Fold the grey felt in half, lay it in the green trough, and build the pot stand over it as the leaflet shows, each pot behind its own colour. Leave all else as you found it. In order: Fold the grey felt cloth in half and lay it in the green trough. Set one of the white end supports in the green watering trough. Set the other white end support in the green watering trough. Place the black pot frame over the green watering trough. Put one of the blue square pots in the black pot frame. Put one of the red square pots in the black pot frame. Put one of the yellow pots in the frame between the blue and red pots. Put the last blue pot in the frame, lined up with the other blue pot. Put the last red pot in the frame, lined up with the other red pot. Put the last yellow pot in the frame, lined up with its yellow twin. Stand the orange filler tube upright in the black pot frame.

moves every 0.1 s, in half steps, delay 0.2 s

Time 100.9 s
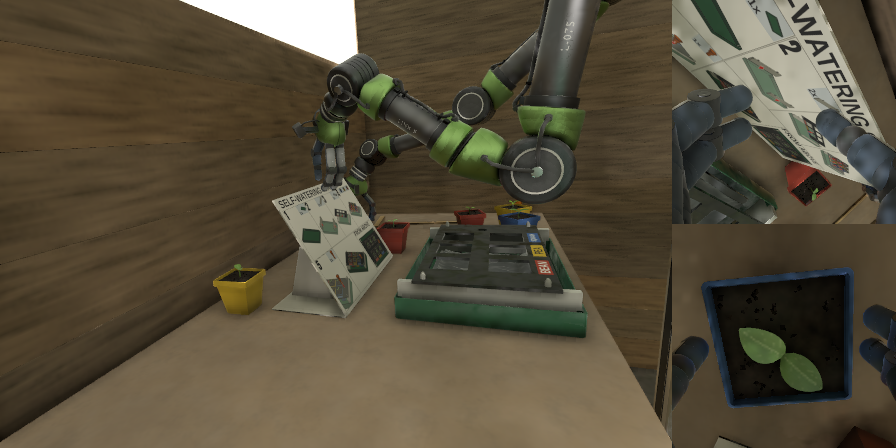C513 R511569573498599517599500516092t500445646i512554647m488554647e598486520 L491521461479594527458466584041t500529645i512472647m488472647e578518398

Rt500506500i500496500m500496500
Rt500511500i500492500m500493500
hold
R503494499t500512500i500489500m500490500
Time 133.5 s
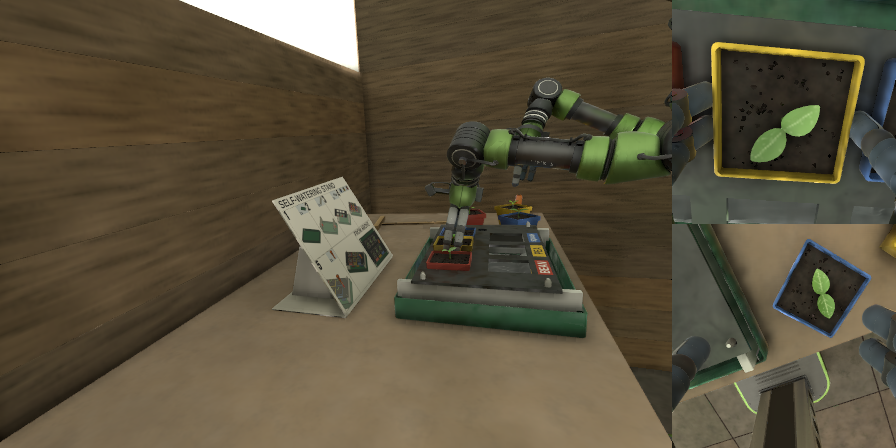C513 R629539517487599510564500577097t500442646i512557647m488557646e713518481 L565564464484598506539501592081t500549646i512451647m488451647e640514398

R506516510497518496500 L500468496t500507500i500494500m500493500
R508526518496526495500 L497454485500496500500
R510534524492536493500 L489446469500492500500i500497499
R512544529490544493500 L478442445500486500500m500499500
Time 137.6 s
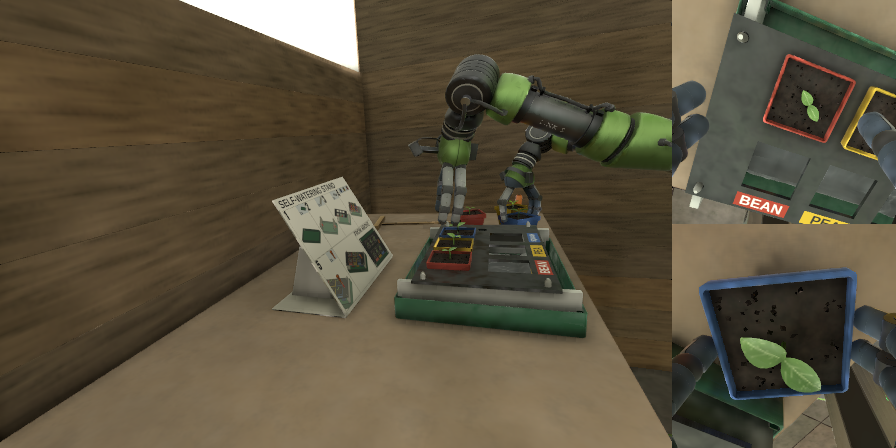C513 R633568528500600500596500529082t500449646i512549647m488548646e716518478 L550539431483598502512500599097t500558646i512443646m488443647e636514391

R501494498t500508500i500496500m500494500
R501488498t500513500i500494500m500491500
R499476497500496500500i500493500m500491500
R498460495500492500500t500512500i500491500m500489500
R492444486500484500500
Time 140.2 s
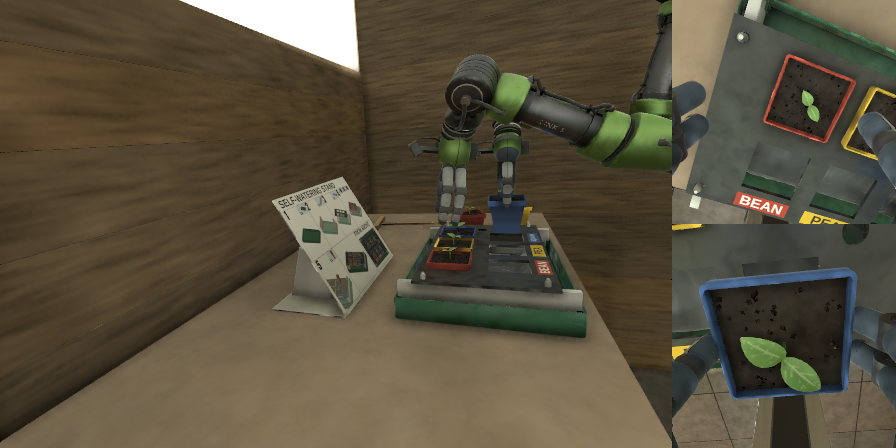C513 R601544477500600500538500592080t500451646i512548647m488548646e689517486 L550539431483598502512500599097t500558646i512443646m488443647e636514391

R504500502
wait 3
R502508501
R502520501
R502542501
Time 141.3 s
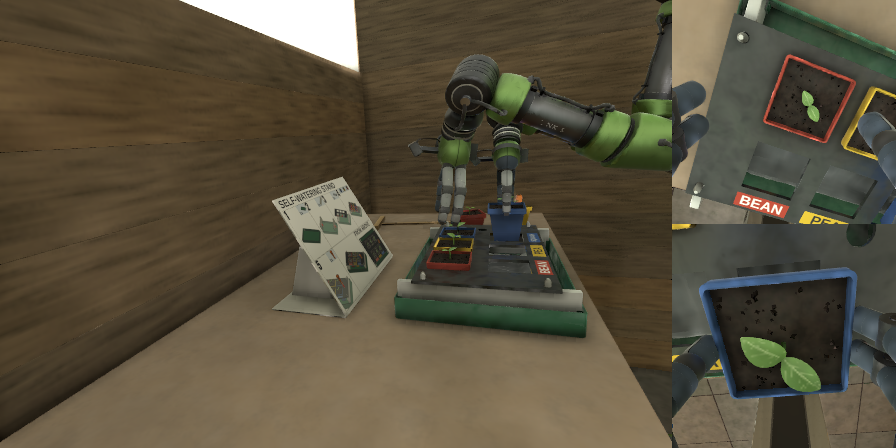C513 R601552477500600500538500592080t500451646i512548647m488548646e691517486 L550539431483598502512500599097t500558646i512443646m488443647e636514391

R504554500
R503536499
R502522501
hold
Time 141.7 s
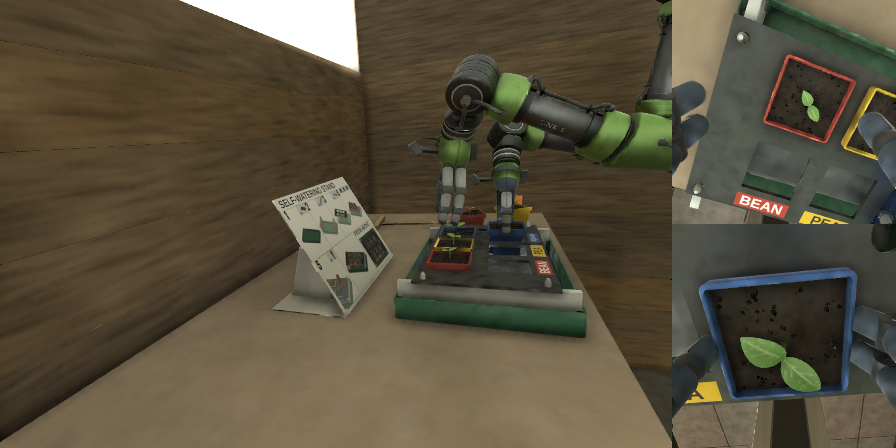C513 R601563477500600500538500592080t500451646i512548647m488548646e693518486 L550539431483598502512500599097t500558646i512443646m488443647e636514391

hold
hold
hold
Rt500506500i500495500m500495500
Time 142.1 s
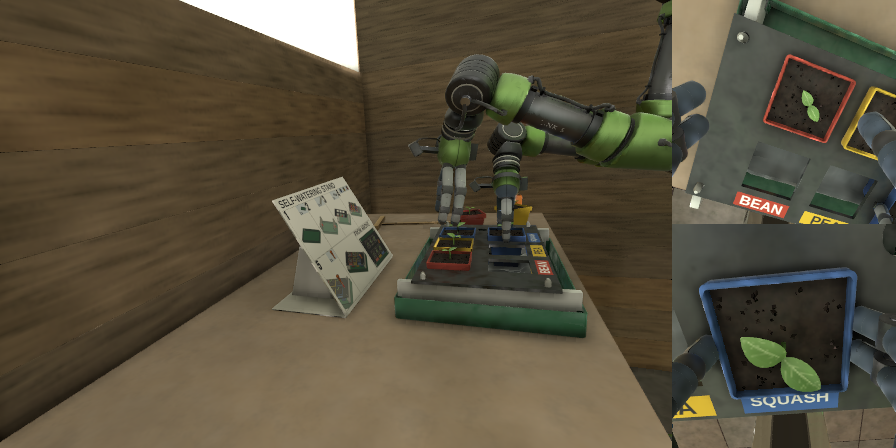C513 R601565477500600500538500592080t500451646i512548647m488548646e693518486 L550539431483598502512500599097t500558646i512443646m488443647e636514391

R503496499t500501500i500500501m500500501 L502498496
R503494499t500498500i500502500m500502500 L500498496
R503490499t500497500i500503500m500503500 L500498491500498500500
R502478501t500496500i500503500m500503500 L497498480500494500500
R503462504500502500500t500493500i500507500m500507500 L493498467500490500500
R503450515499510502500 L487498448500486500500
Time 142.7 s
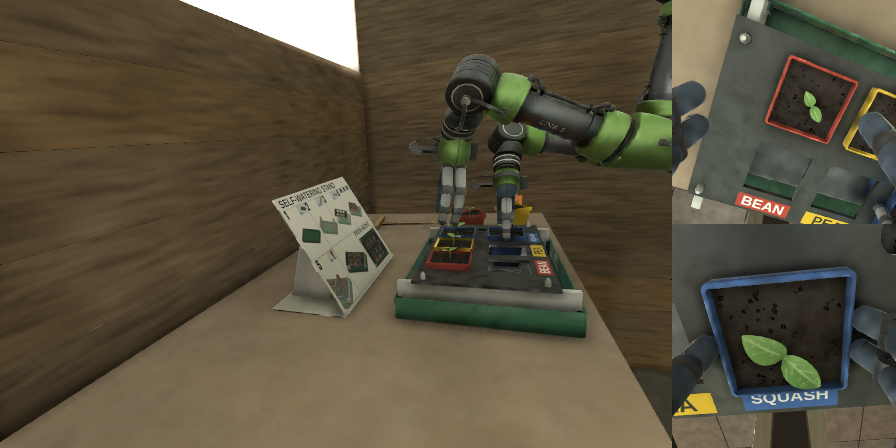C513 R601564477500600500538500592085t500448646i512550647m488550647e693518486 L550539430483598502511500599097t500558646i512443646m488443647e636514391

R506444531499522502500 L483498431500484500500
R508444557497536501500 L479498418500480500500
R511446581497546501500 L476498410500478500500
R511458609497556501500 L476498410499478502500
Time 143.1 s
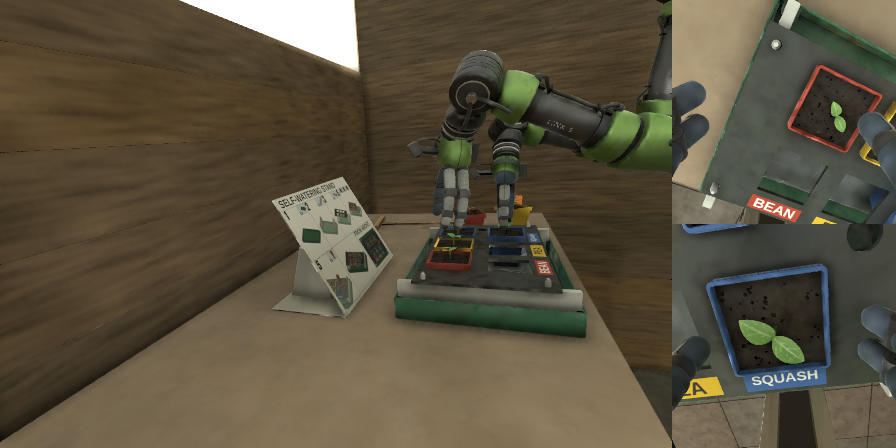C513 R601555482499600499548501588097t500442646i512557647m488556647e694518487 L547539419483599501502499600097t500558646i512443646m488443647e636514388

R511474631500562500500 L479498418499480502500
R511490647501566498500 L483498431497484501500
R511500656501566498500 L486498447498488499500
R512508662501568498500 L492500464498492499500
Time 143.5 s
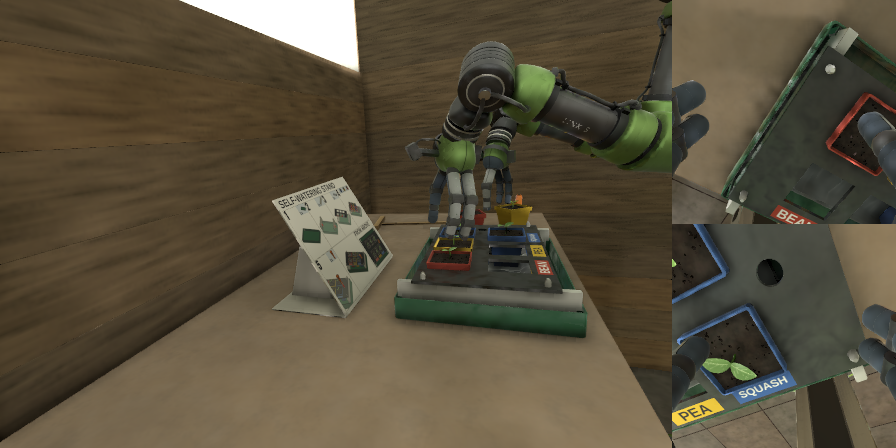C513 R602549502499600498575502566097t500442646i512557647m488557647e695518489 L543539405483598499490499599097t500558646i512443646m488443647e635514384

R511512661503568499500 L496500477500494500500
R512514654504566497500
R510516644504564497500
R509518626503558499500 L503498499
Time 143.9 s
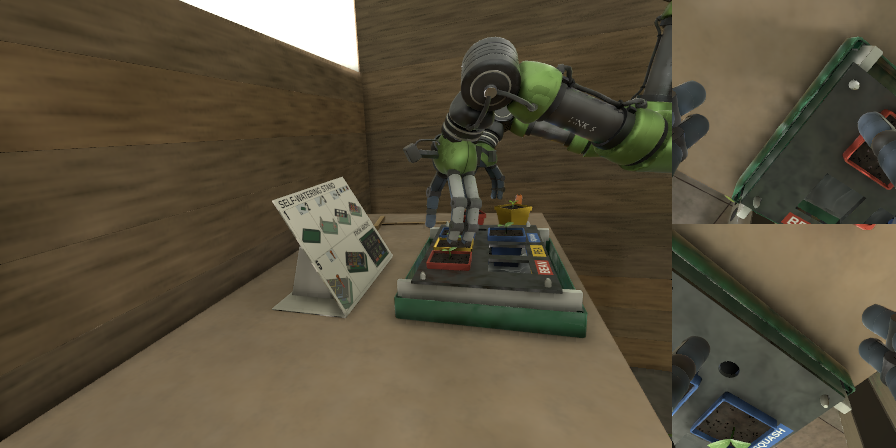C513 R604551526499600499593501536097t500442646i512557647m488557647e694518492 L541539400483599498486500599097t500558646i512443646m488443647e634514383

R508518607503550499500
R506516581503540499500
R504514559503532499500
R502510538502522501500
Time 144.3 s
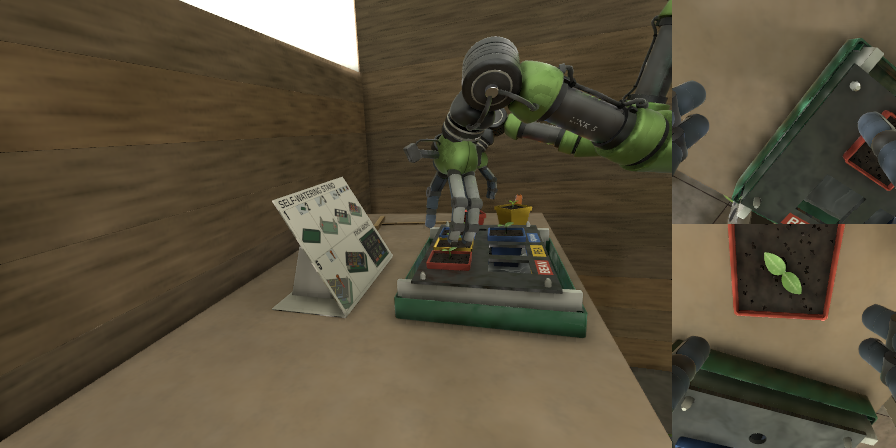C513 R605554547500600499600500503097t500442646i512557647m488557647e691517497 L541539400483599498485500599097t500558646i512443646m488443647e635514383

R502506522502514501500
hold
R503500504
hold
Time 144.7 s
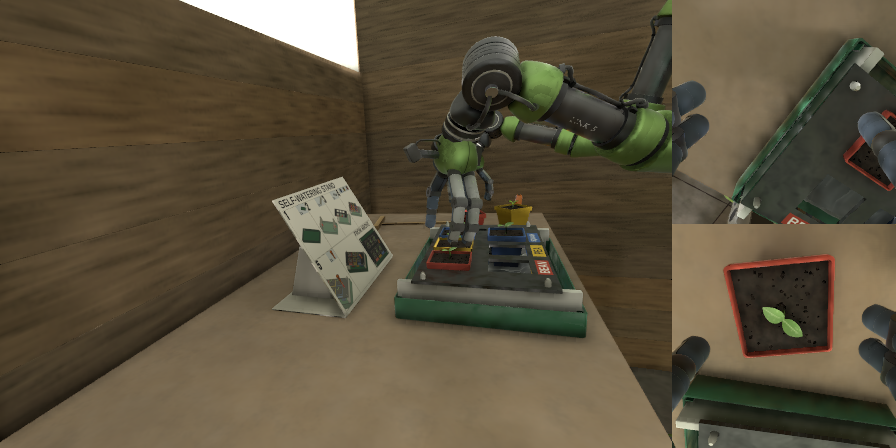C513 R605556554500600500600500490097t500442646i512557647m488557647e689516499 L541539400483599498485500599097t500558646i512443646m488443647e635514383

hold
R501508498
R502518496500498500500
R502536496
R503550499500498500500
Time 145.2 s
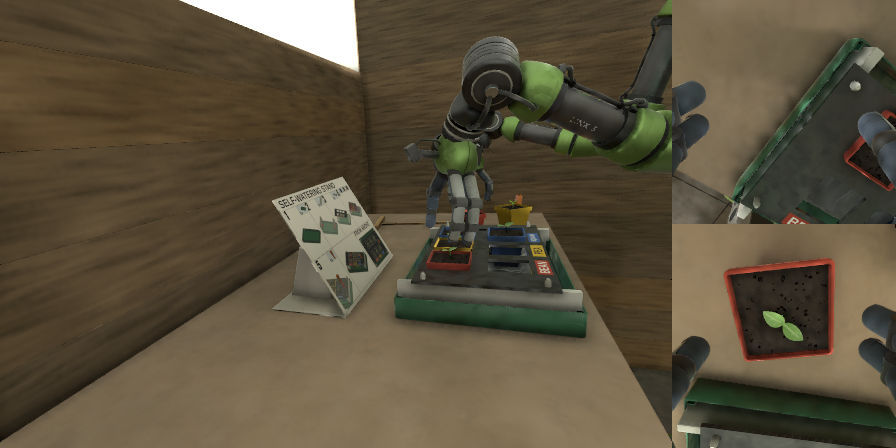C513 R605556554500600500599500490097t500442646i512557647m488557647e689516499 L541539400483599498485500599097t500558646i512443646m488443647e635514383

R503556499
R503552499
R503536499
R503522499
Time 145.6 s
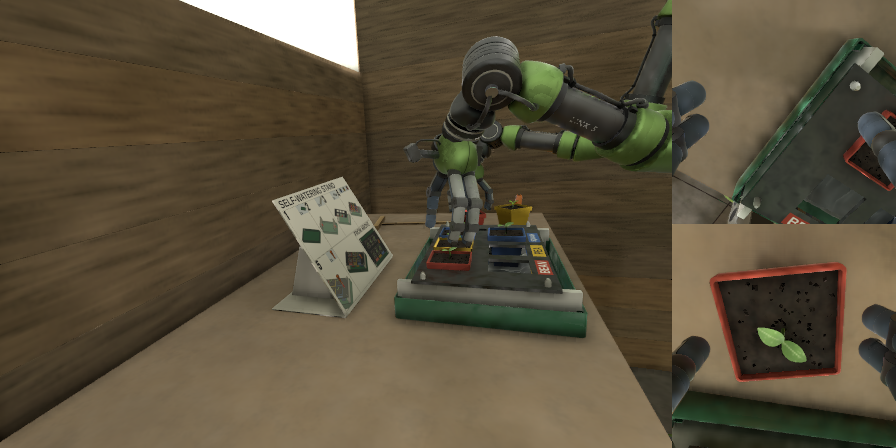C513 R605565554500600500600500491097t500442646i512557647m488557647e690516499 L541539400483599498485500599097t500558646i512443646m488443647e635514383

R503510499
hold
hold
hold
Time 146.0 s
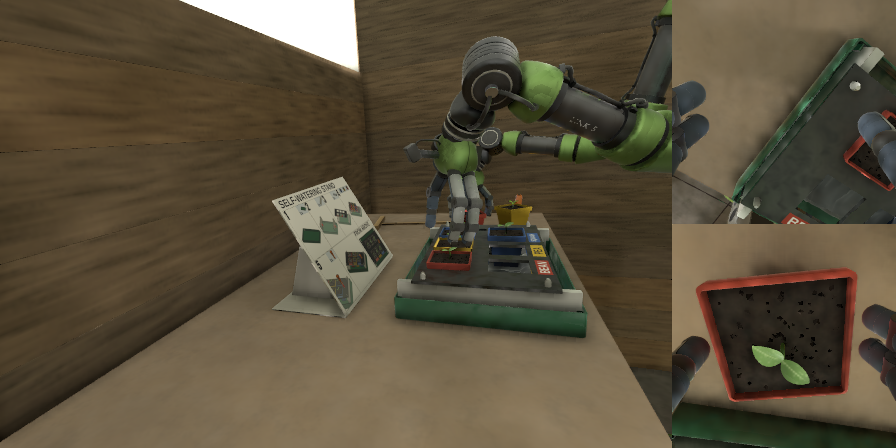C513 R605569554500600500600500491097t500442646i512557647m488557647e690516498 L541539400483599498485500599097t500558646i512443646m488443647e635514383

R500498500t500504500i500497500m500496500
R500496500t500511500i500489500m500489500
Rt500511500m500489500
R501494498t500501500i500500499m500499500
Rt500504500i500499500m500497500
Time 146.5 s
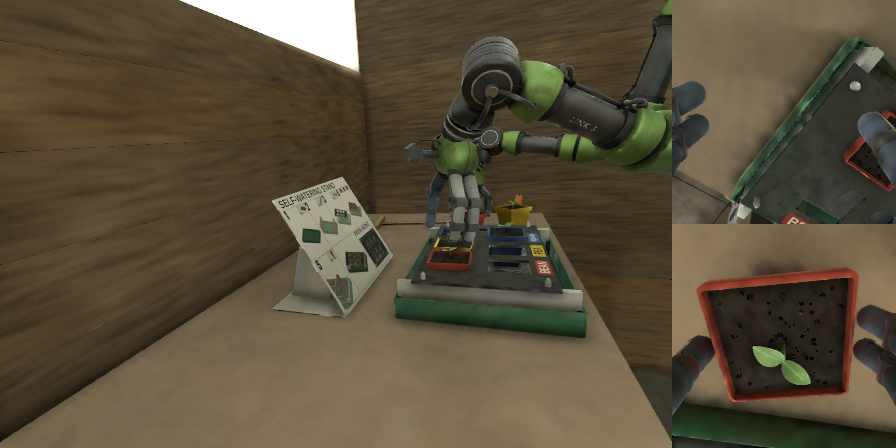C513 R605569554500600500600500491085t500448646i512551647m488550647e690516498 L541539400483599498485500599097t500558646i512443646m488443647e635514383

Rt500509500i500495500m500494500
R503496499t500512500i500491500m500490500
hold
R502494501t500511499i500490500m500489500
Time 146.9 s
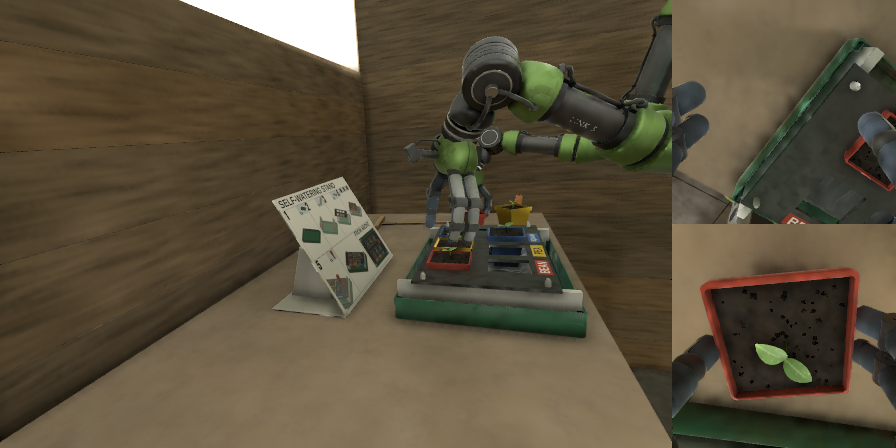C513 R605568554500600500600500491080t500452646i512549647m488549647e690516498 L541539400483599498485500599097t500558646i512443646m488443647e635514383

R503488499
R500476496500498500500
R500462488500496500500
R495450475500488500500
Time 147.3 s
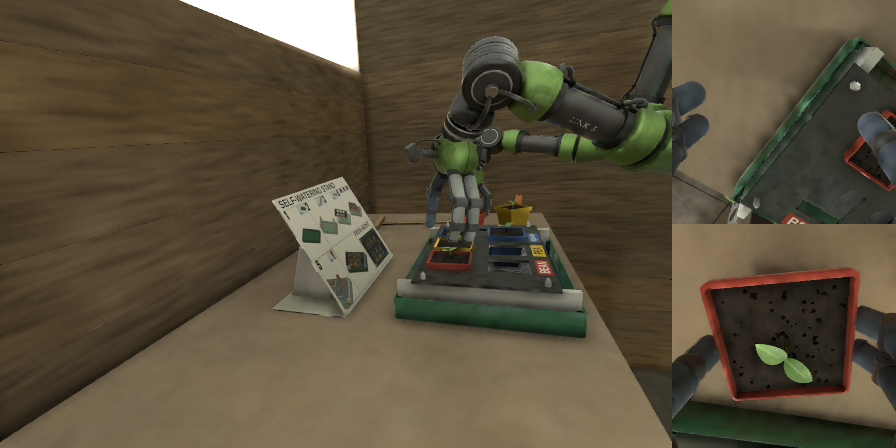C513 R605567554500600500600500491080t500452645i512549647m488549647e690516498 L541539400483599498485500599097t500558646i512443646m488443647e635514383

R493442458500482500500
R488434434500476500500
R485428414500472500500
R480422394500466500500
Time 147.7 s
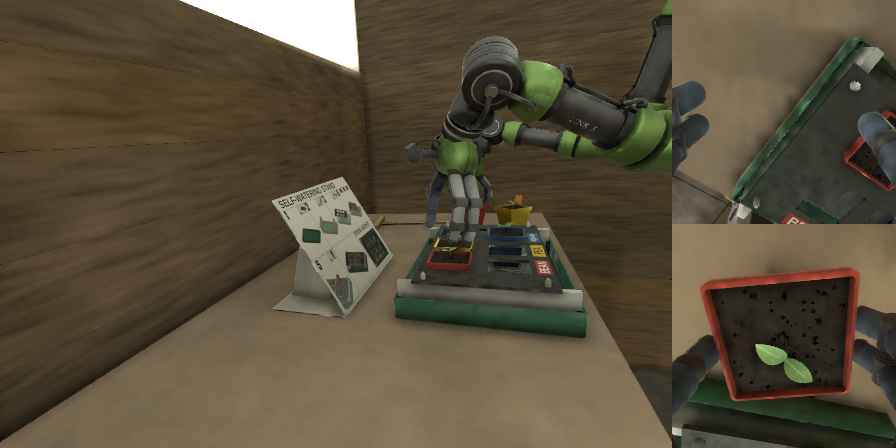C513 R604558548500600500600500500080t500452645i512549647m488549647e690516497 L541539400483599498485500599097t500558646i512443646m488443647e635514383

R478420381498464499500
R475424370498462499500
R473430365498462499500
R472440359497462501500
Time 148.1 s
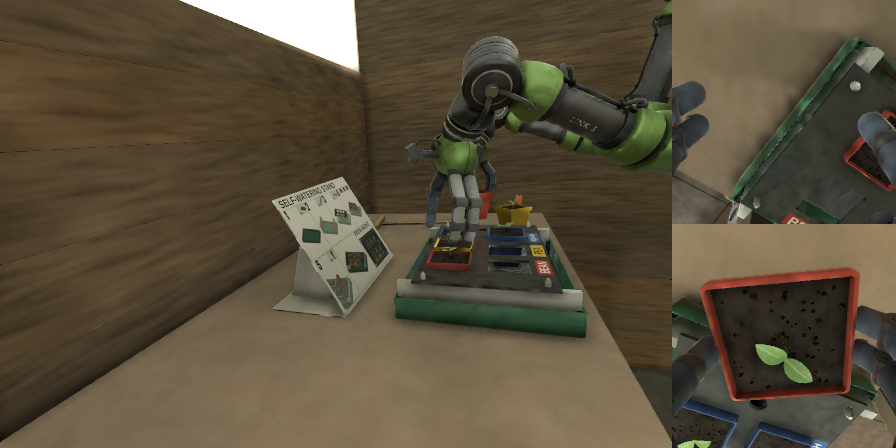C513 R600546531500600501598500518080t500452645i512549647m488549647e690517495 L541539400483599498485500599097t500558646i512443646m488443647e635514383

R471448357497462501500
R470458354497462501500
R469466351500462500500
R470474350500462500500
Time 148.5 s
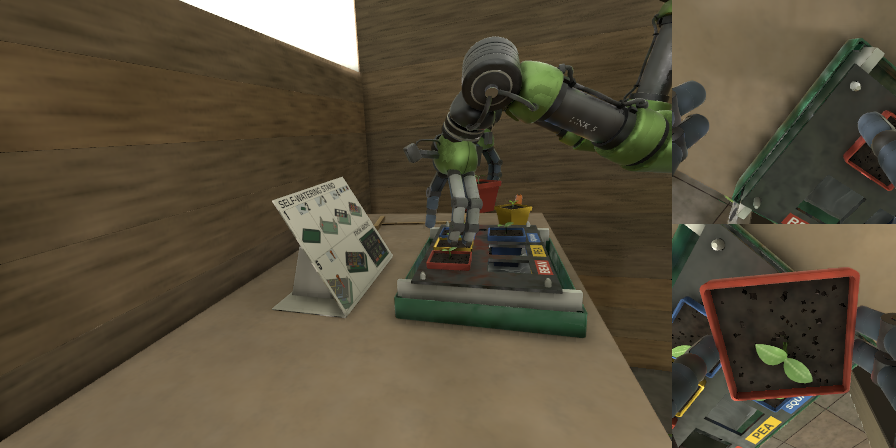C513 R596536507500600500592500539080t500452645i512549647m488549647e688516492 L541539400483599498485500599097t500558646i512443646m488443647e635514383

R471482348498462499500
R473492349498462499500
R473502349498460499500
R475512350499460502500
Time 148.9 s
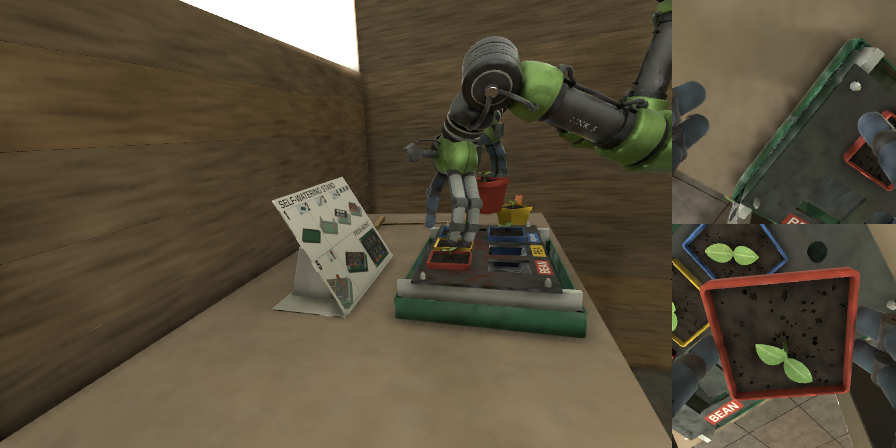C513 R590532481501600501581499559080t500452645i512549647m488549647e682515487 L541539400483599498485500599097t500558646i512443646m488443647e635514383

R475520350497460501500
R476528355497460501500
R479532363497460501500
R481534380499464502500
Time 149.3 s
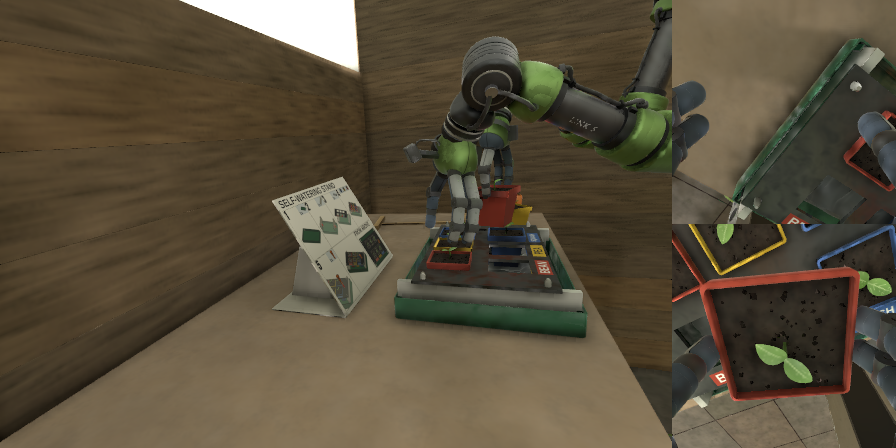C513 R585535452501600501562499578080t500452645i512549647m488549647e674513479 L541539400483599498485500599097t500558646i512443646m488443647e635514383

R485532398499468502500
R488530421499474502500
R491526441497478501500
R496518461497484501500
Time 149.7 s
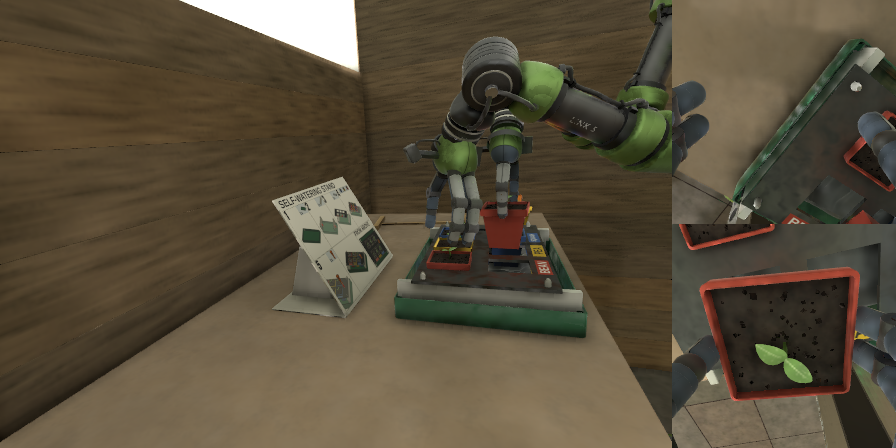C513 R582541435500600501547499588080t500452645i512549647m488549647e670510474 L541539399483599498485500599097t500558646i512443646m488443647e635514383

R498510478499490502500
hold
hold
hold
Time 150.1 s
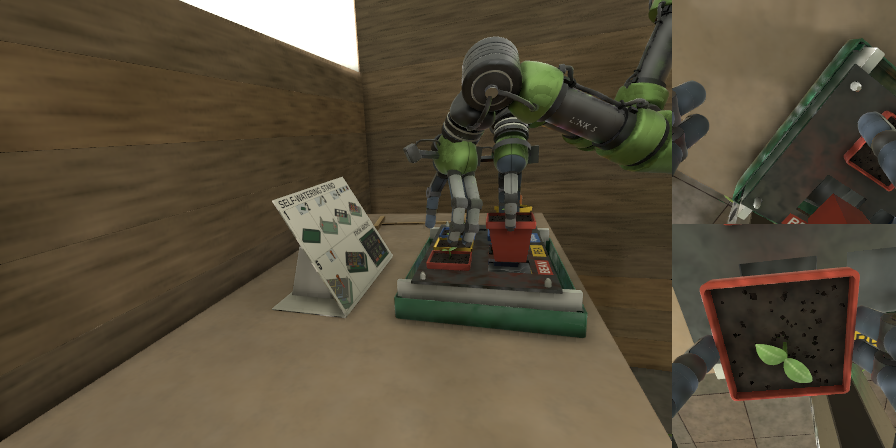C513 R581544428500600501539499592080t500452645i512549647m488549647e667509471 L541539400483599498485500599097t500558646i512443646m488443647e635514383

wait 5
R504508502
R502520501
R502542501500498500500
R500558500
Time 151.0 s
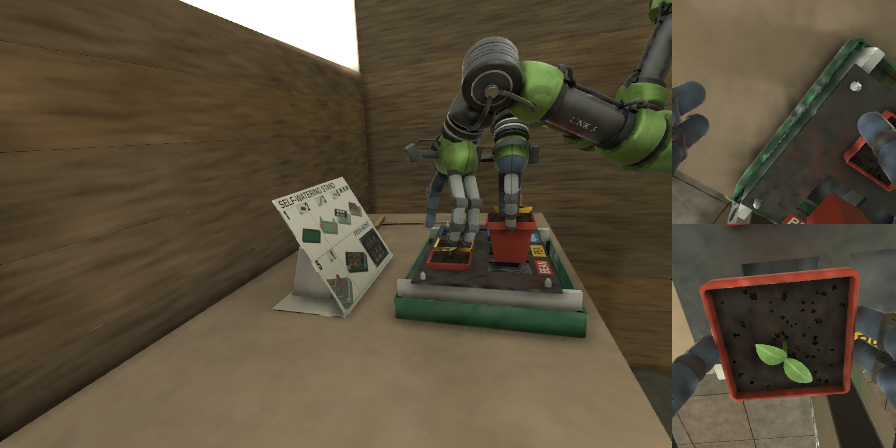C513 R581544428500600501539500592080t500452645i512549647m488549647e667509471 L541539400483599498485500599097t500558646i512443646m488443647e635514383

R502572501502498501500
R502576501502500501500
R504568500
R504554500
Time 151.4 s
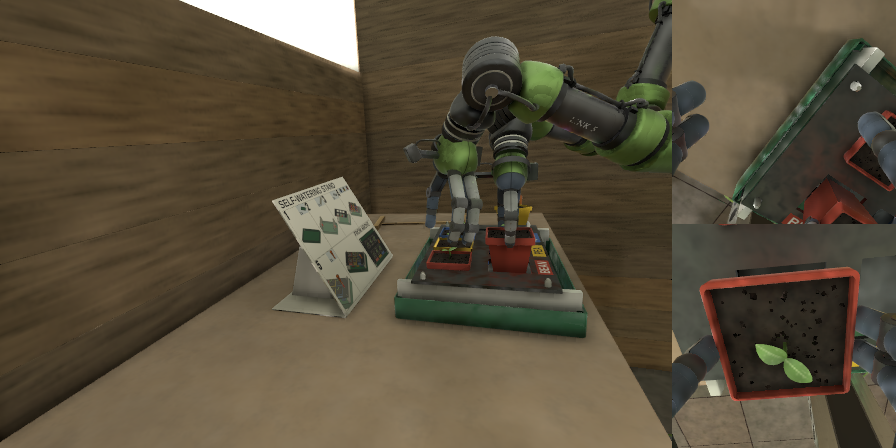C513 R580553428500600501538499593080t500452645i512549647m488549647e668509472 L541539400483599498485500599097t500558646i512443646m488443647e635514383

R504534502
R502520501
R502508501
R502502501
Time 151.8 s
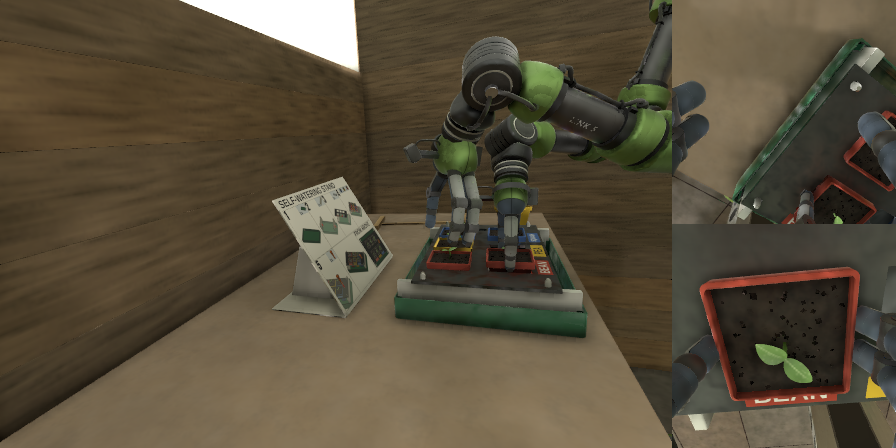C513 R581564428500600502538499593080t500452645i512549647m488549647e669510472 L541539400483599498485500599097t500558646i512443646m488443647e635514383

hold
hold
hold
Rt500506500i500496500m500495500
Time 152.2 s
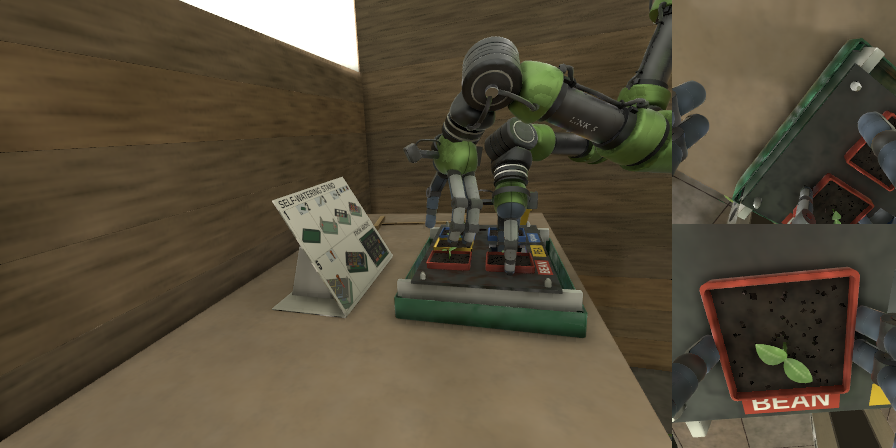C513 R581565428500600502538499593080t500452645i512549647m488549647e669510472 L541539400483599498485500599097t500558646i512443646m488443647e635514383

Rt500501500i500500501m500500501
R502496501t500498500i500502500m500502500
R502492501t500497500i500503500m500503500
R504478502t500496500i500503500m500503500
R504464505t500491500i500507500m500507500
R512452516500504500500t500493500i500505500m500505500
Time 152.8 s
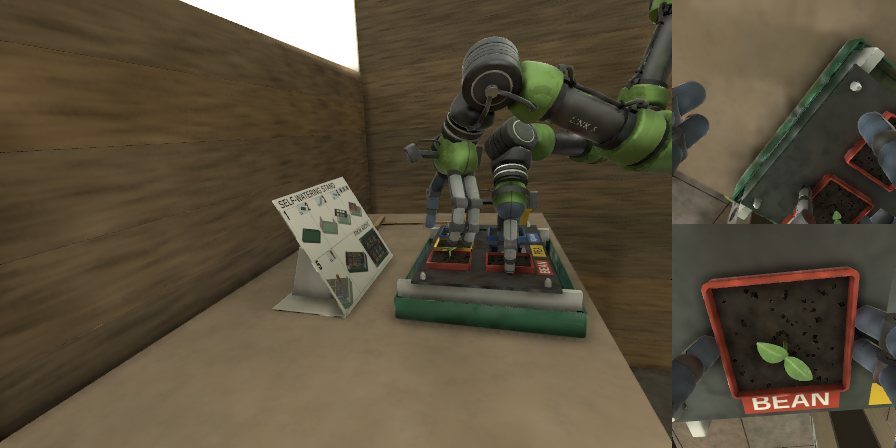C513 R580564428500600502538499593086t500449645i512552647m488552647e669510472 L541539400483599498485500599097t500558646i512443646m488443647e635514383

R519444533497510501500
R533438557496516500500
R543438580496520500500
R555446605496524500500
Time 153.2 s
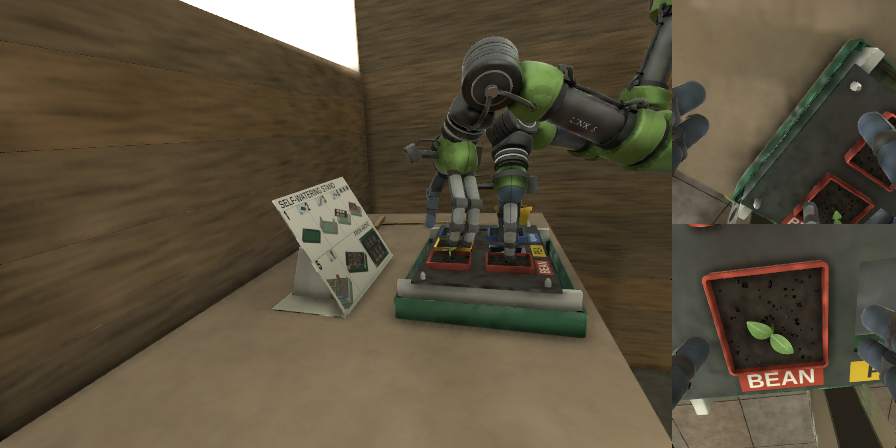C513 R582557431499600501541499591097t500442645i512556647m488556647e671511473 L541539399483599498485500599097t500558646i512443646m488443647e635514383

R563456623497526501500
R571470634498526499500
R574480640501526498500
R574490645501526498500
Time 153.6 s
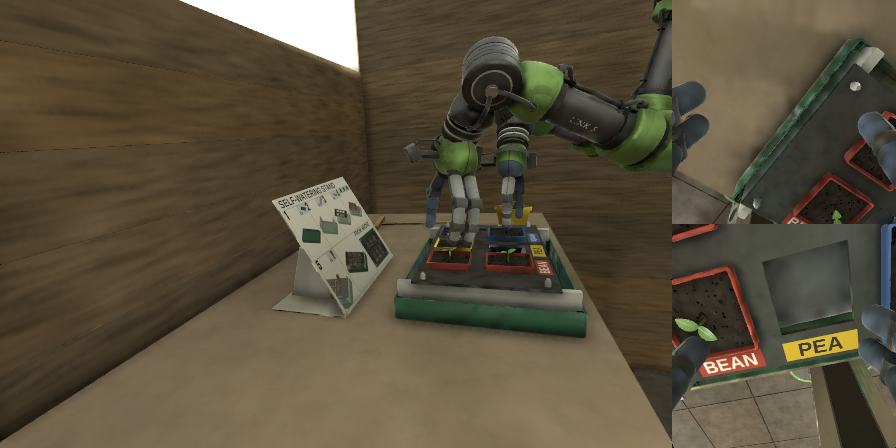C513 R592547452499600498555502584097t500442645i512557647m488556647e685516481 L541539400483599498485500599097t500558646i512443646m488443647e635514383

R573494647501526498500
R573498647501526498500
R574500645502524496500
R574504645504524497500
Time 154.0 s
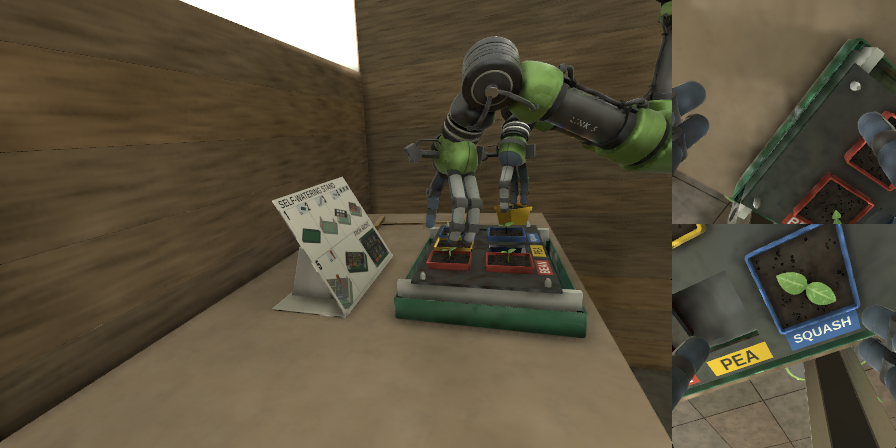C513 R603546473499600498566502575097t500442645i512557647m488556647e695518485 L541539400483599498485500599097t500558646i512443646m488443647e635514383

R573504647504524497500
R573506647504526497500
R573506647502526496500
R573508647502526496500
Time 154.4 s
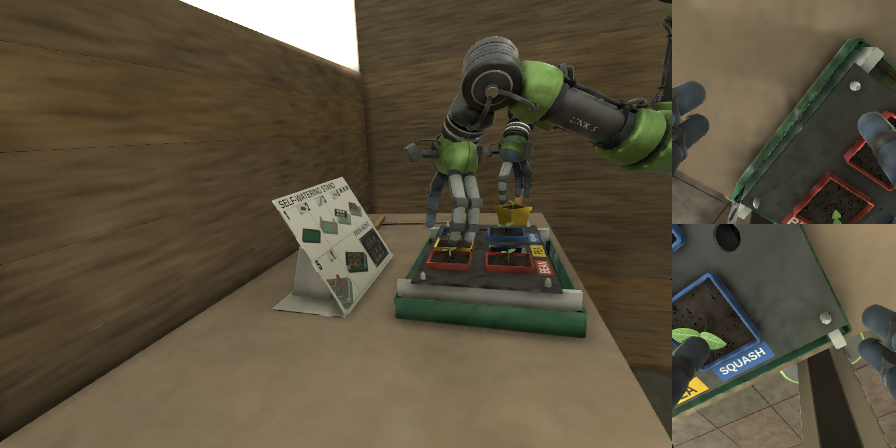C513 R616546501500600499577501564097t500442645i512557647m488556647e707519485 L541539400483599498485500599097t500558646i512443646m488443647e635514383

R573510647504526497500
R572512648503526499500
R570512647503526499500
R568514644503526499500
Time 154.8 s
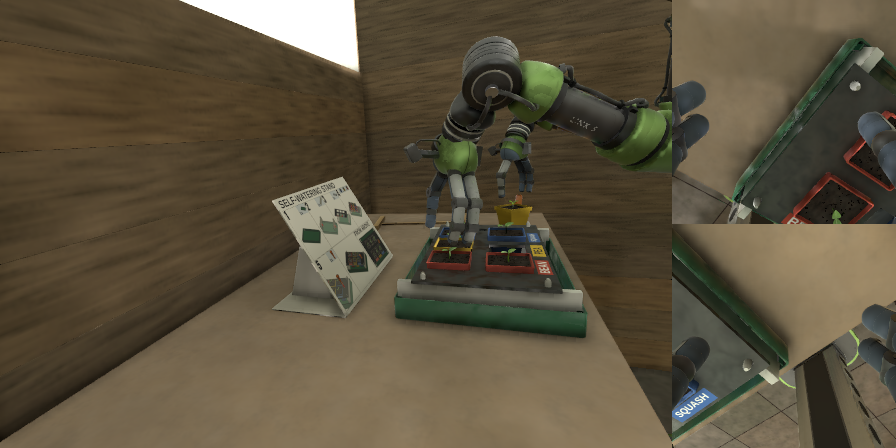C513 R628548526500600499586500551097t500442645i512557647m488556647e708519485 L541539400483599498485500599097t500558646i512443646m488443647e635514383

R564520637503524499500
R557524622503524499500
R547526605503520499500
R535526583503518499500
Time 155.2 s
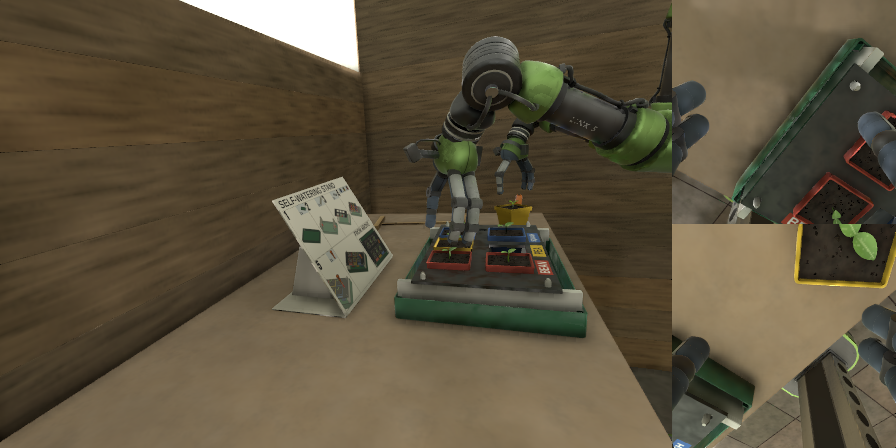C513 R638550547500600499592500539097t500442645i512557647m488556647e705519488 L541539400483599498485500599097t500558646i512443646m488443647e635514383

R527524563503514499500
R516518541502510501500
R512512525502506501500
hold
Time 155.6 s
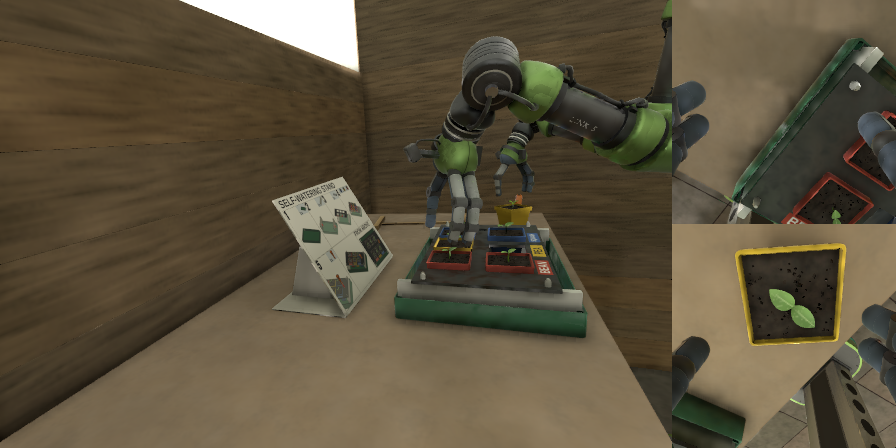C513 R644555562500600500596500529097t500442645i512557647m488556647e702518494 L541539400483599498485500599097t500558646i512443646m488443647e635514383

R503502504500502500500
hold
hold
hold
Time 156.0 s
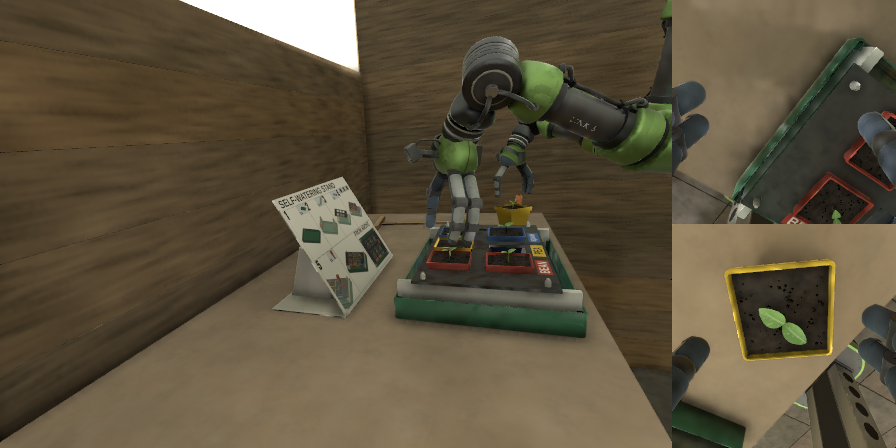C513 R644556563500600500596500527097t500442645i512557647m488556647e702518494 L541539400483599498485500599097t500558646i512443646m488443647e635514383

hold
hold
R502500496
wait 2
R501498498
hold
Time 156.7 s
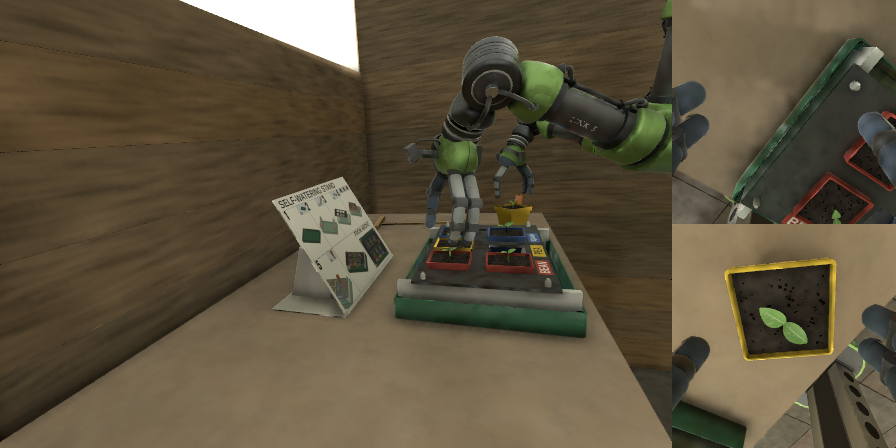C513 R644556563500600500596500527097t500442645i512557647m488556647e702518494 L541539400483599498485500599097t500558646i512443646m488443647e635514383

hold
R503508499
R503518499
R504536497
R504550497
R504554497
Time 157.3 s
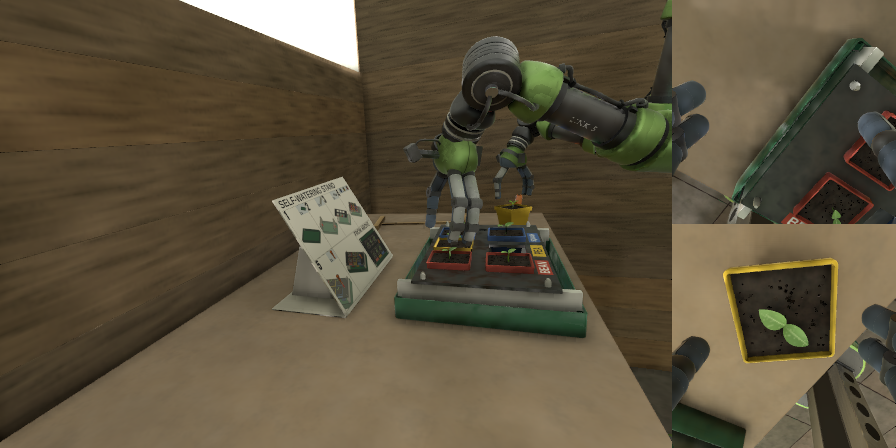C513 R644558563500600500596500527097t500442645i512557647m488556647e702518494 L541539400483599498485500599097t500558646i512443646m488443647e635514383

R503550499
R503536499
R501522498
R501510498
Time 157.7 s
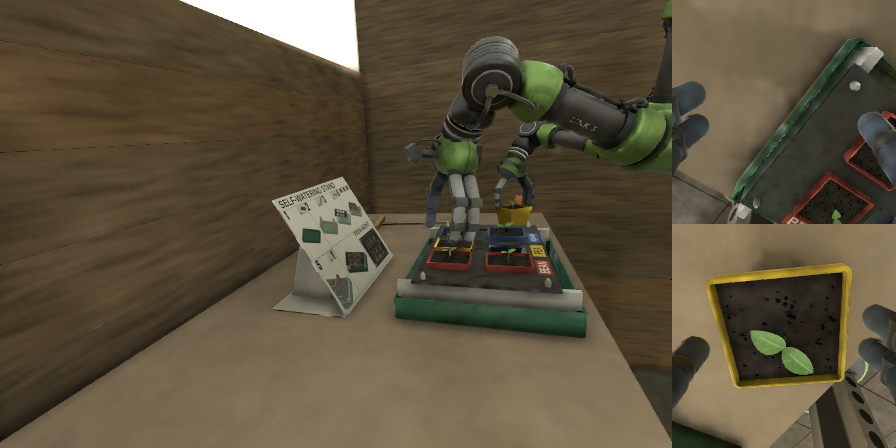C513 R645566563500600499596500527097t500442645i512557647m488556647e703518492 L541539400483599498485500599097t500558646i512443646m488443647e635514383

hold
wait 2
R502498501t500505500i500497499m500497499
R502496501t500512500i500489499m500489499
Rt500506501i500489500m500489500
